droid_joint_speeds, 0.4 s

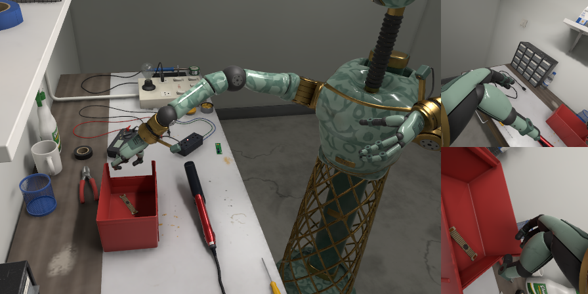R joints 117 42 1 50 -50 -19 11, 499 -523 134, -2 -34 -94, 93 -34 11, 20, tips 14 16 91, 14 62 91, 5 36 62. L joints 149 58 74 124 96 49 -56, 382 61 415, 22 -87 -43, -94 -32 16, 81, tips 13 10 103, 18 -89 104, 3 -89 105. Torso joints 660. Camera 1100 151 839, -70 -42 -58, -54 84 5

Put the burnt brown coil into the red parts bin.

[1.25, -0.08, -0.60, 1.08, -0.35, -0.07, 0.62, 0.29, 0.001, -0.054, 0.032, 0.000, 0.046, 0.034, 0.000, 0.000, 0.000, 0.00, 0.00, 0.00, 0.00, 0.01, 0.00, 0.00, 0.00, 0.000, 0.000, 0.000, 0.000, 0.000, 0.000, 0.000, 0.000, 0.000, -0.001]
